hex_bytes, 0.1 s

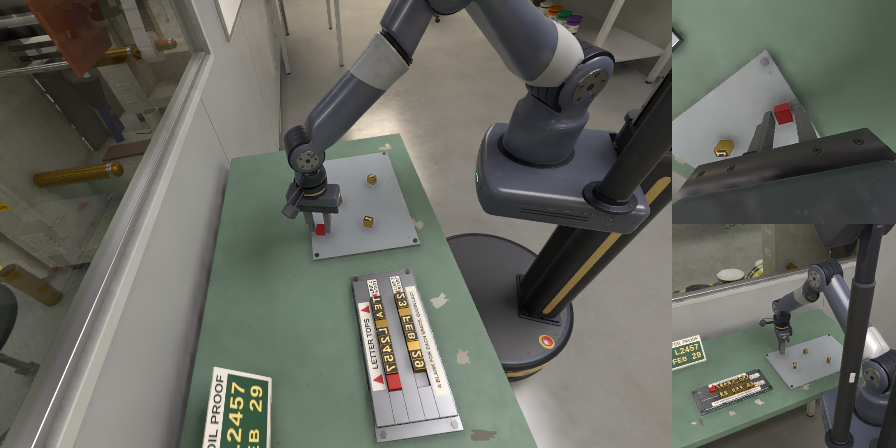R -95 570 494, 0 100 0, -99 0 16, 29. Base. Camera 594, -7 75 66, 100 10 0

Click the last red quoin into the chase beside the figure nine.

800800800800800800FB9800800800
